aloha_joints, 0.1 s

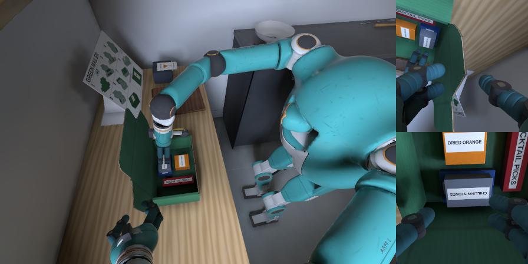R joints 100 30 -61 66 73 -92 -35, 614 -28 903, 14 0 -99, -1 100 0, 59, tips 0 -39 145, 12 37 146, -12 37 146. L joints 85 55 -31 57 104 -85 -143, 670 217 1020, 21 -69 -69, 94 32 -4, 37, tips 0 27 146, 12 -26 147, -12 -27 147. Torso joints 429. Base. Camera 532 352 1508, -8 -60 -80, -99 14 0
[1.492, 0.956, -0.533, 0.989, 1.807, -1.478, -2.491, 0.29, 0.000, 0.027, 0.146, 0.012, -0.026, 0.147, -0.012, -0.027, 0.147, 1.752, 0.521, -1.073, 1.159, 1.276, -1.606, -0.609, 0.47, 0.000, -0.039, 0.145, 0.012, 0.037, 0.146, -0.012, 0.037, 0.146, 0.429, 0.000, 0.000, 0.000]

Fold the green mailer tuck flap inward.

[1.490, 0.958, -0.534, 0.992, 1.802, -1.474, -2.487, 0.29, 0.000, 0.027, 0.146, 0.012, -0.027, 0.147, -0.012, -0.027, 0.147, 1.825, 0.545, -1.079, 1.218, 1.283, -1.669, -0.800, 0.37, 0.000, -0.034, 0.145, 0.012, 0.032, 0.146, -0.012, 0.032, 0.146, 0.429, 0.000, 0.000, 0.000]
